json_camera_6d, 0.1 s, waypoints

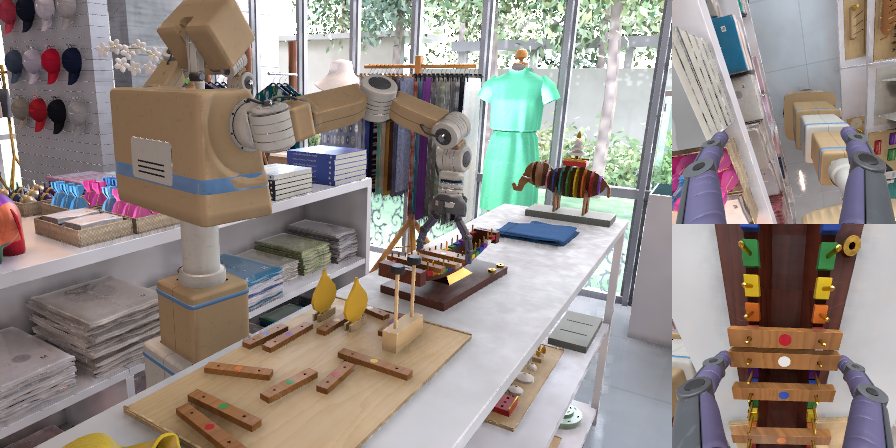R 268 71 1370, -7 98 18, 76 17 -63, 120, tips 0 -68 146, 0 68 147. L -303 -221 1798, -1 97 25, 72 18 -67, 126, tips 0 75 146, 0 -74 147. Base. Camera 498, 1 -97 -25
{"right": {"position": [0.268, 0.071, 1.370], "rotation": [0.651, -0.092, 0.753, 0.755, 0.173, -0.632], "gripper": 0.120, "thumb": [0.000, -0.068, 0.146], "index": [0.000, 0.068, 0.147]}, "left": {"position": [-0.303, -0.221, 1.798], "rotation": [0.691, -0.174, 0.701, 0.723, 0.181, -0.667], "gripper": 0.126, "thumb": [0.000, 0.075, 0.146], "index": [0.000, -0.074, 0.147]}, "base": [0.000, 0.000, 0.000]}

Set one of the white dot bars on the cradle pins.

{"right": {"position": [0.268, 0.073, 1.369], "rotation": [0.651, -0.093, 0.753, 0.755, 0.172, -0.632], "gripper": 0.106, "thumb": [0.000, -0.052, 0.150], "index": [0.000, 0.041, 0.151]}, "left": {"position": [-0.303, -0.221, 1.798], "rotation": [0.691, -0.175, 0.701, 0.723, 0.181, -0.667], "gripper": 0.126, "thumb": [0.000, 0.075, 0.146], "index": [0.000, -0.074, 0.147]}, "base": [0.001, 0.000, 0.000]}
